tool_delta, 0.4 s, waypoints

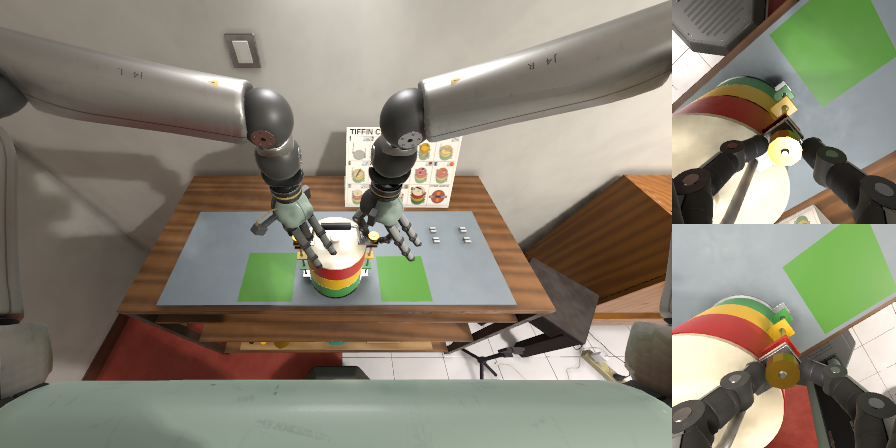R 96 467 328, 0 100 -1, 87 0 -50, 24, tips 0 -23 145, 23 101 131, 0 19 147, -23 100 132. L -97 466 324, 0 100 0, -74 0 67, 24, tips 0 22 146, 23 -99 133, 0 -20 147, -23 -100 132. Base. Head 0 52. Camera 698, 0 79 61, 100 0 0

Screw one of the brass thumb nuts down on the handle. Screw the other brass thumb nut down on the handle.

R500500500500500527483t500510497i500497502m500485495r500499501 L499500500499499527483t500489496i500500500m500516494r500502501 B500500500 E501500
